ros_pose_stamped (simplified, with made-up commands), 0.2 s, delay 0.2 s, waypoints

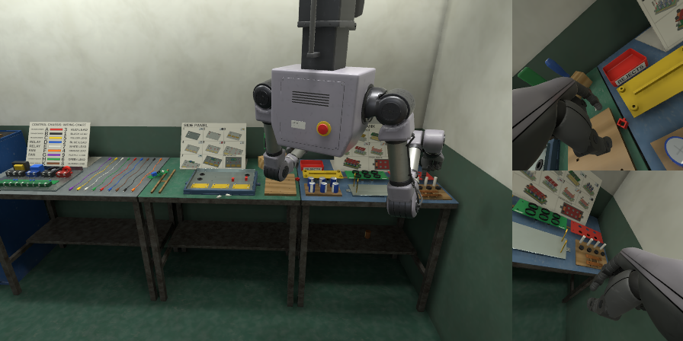R 460 -309 1006, 0 0 -100, 100 0 0, 3, tips 15 33 124, 22 60 126, 5 43 75, -11 40 66, -27 38 60. L 516 338 898, 2 1 -100, -84 -55 -2, 29, tips 15 -18 125, 24 -81 126, 5 -44 74, -11 -40 66, -27 -38 59. Base. Camera -1008 -420 1599, 76 51 -40, 56 -83 -1
right_pose: {position: {x: 0.4596, y: -0.3092, z: 1.0061}, orientation: {x: 0.709, y: 0.706, z: -0.002, w: 0.000}}
right_gripper: {position: 0.0034}
right_thumb: {thumb_x: 0.0152, thumb_y: 0.0331, thumb_z: 0.1242}
right_index: {index_x: 0.0215, index_y: 0.0596, index_z: 0.1257}
right_middle: {middle_x: 0.0050, middle_y: 0.0435, middle_z: 0.0746}
right_ring: {ring_x: -0.0113, ring_y: 0.0399, ring_z: 0.0664}
right_little: {little_x: -0.0270, little_y: 0.0376, little_z: 0.0598}
left_pose: {position: {x: 0.5162, y: 0.3380, z: 0.8984}, orientation: {x: -0.880, y: 0.475, z: -0.006, w: 0.008}}
left_gripper: {position: 0.0294}
left_thumb: {thumb_x: 0.0149, thumb_y: -0.0181, thumb_z: 0.1246}
left_index: {index_x: 0.0236, index_y: -0.0814, index_z: 0.1258}
left_middle: {middle_x: 0.0050, middle_y: -0.0437, middle_z: 0.0744}
left_ring: {ring_x: -0.0113, ring_y: -0.0399, ring_z: 0.0660}
left_little: {little_x: -0.0271, little_y: -0.0378, little_z: 0.0592}
base: {forward: 0.0000, left: 0.0000, turn_left: 0.000}

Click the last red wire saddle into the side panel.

right_pose: {position: {x: 0.4600, y: -0.3093, z: 1.0063}, orientation: {x: 0.712, y: 0.703, z: -0.003, w: 0.002}}
right_gripper: {position: 0.0036}
right_thumb: {thumb_x: 0.0156, thumb_y: 0.0327, thumb_z: 0.1246}
right_index: {index_x: 0.0212, index_y: 0.0593, index_z: 0.1248}
right_middle: {middle_x: 0.0050, middle_y: 0.0433, middle_z: 0.0743}
right_ring: {ring_x: -0.0113, ring_y: 0.0399, ring_z: 0.0665}
right_little: {little_x: -0.0270, little_y: 0.0376, little_z: 0.0600}
left_pose: {position: {x: 0.5415, y: 0.3486, z: 0.8464}, orientation: {x: -0.932, y: 0.363, z: -0.009, w: 0.017}}
left_gripper: {position: 0.0240}
left_thumb: {thumb_x: 0.0149, thumb_y: -0.0195, thumb_z: 0.1246}
left_index: {index_x: 0.0223, index_y: -0.0730, index_z: 0.1258}
left_middle: {middle_x: 0.0050, middle_y: -0.0437, middle_z: 0.0745}
left_ring: {ring_x: -0.0113, ring_y: -0.0399, ring_z: 0.0661}
left_little: {little_x: -0.0272, little_y: -0.0371, little_z: 0.0588}
base: {forward: -0.0001, left: 0.0002, turn_left: 0.000}
